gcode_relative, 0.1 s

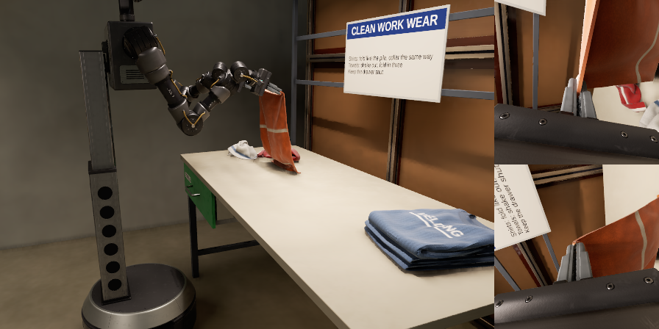R 663 -240 1222, 90 3 -43, -43 -2 -90, 3. L 666 24 1221, 88 -19 -43, -42 9 -90, 3. Base. Camera -133 -1889 1340, 35 90 -24, 93 -37 -1

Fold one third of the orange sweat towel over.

T1 G91 G1 X-9.1 Y-0.6 Z-9.2 A0.3 B1.8 C0.0 S0.0
T2 G91 G1 X-10.0 Y0.2 Z-8.9 A0.5 B1.4 C-0.3 S0.0
